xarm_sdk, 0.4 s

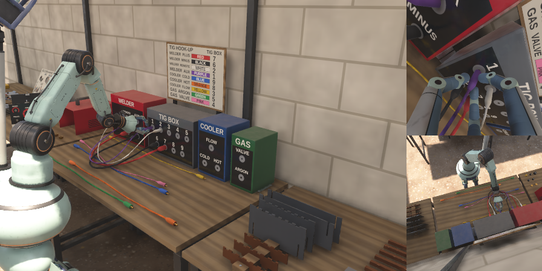R 628 171 156, 92 -4 -39, 17 -86 48, 21, tips 0 -19 146, 15 9 145, -17 10 147. Base. Camera -529 -1393 782, 68 66 -33, 70 -71 1
arm.set_servo_cartesian([627.9, 170.7, 155.6, 129.2, -51.8, 55.0])
arm.set_gripper_position(126)
arm.move_thumb(0.0, -18.6, 146.0)
arm.move_index(15.2, 8.6, 145.4)
arm.move_middle(-17.0, 9.7, 146.6)
base.move(0.0, 0.0, 0.0)

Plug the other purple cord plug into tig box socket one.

arm.set_servo_cartesian([628.6, 171.7, 154.4, 120.4, -55.2, 63.4])
arm.set_gripper_position(140)
arm.move_thumb(0.0, -18.9, 146.0)
arm.move_index(17.1, 10.1, 146.7)
arm.move_middle(-17.9, 9.6, 146.5)
base.move(0.1, 0.0, 0.0)
